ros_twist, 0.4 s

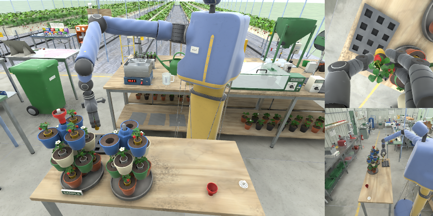R 807 -390 234, 0 0 -100, 54 84 0, 23, tips 0 -22 177, 15 23 178, -15 24 178. Base. Camera 1279 431 895, -70 -47 -54, -56 83 1

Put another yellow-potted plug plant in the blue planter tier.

twist: {linear: {x: 0.064, y: 0.159, z: 0.166}, angular: {x: 0.00, y: 0.00, z: 0.05}}
gripper: {position: 0.009}
thumb: {thumb_x: 0.000, thumb_y: 0.000, thumb_z: 0.000}
index: {index_x: 0.000, index_y: 0.000, index_z: 0.000}
middle: {middle_x: 0.000, middle_y: 0.000, middle_z: 0.000}
cmd_vel: {linear: {x: 0.000, y: 0.000}, angular: {z: 0.000}}
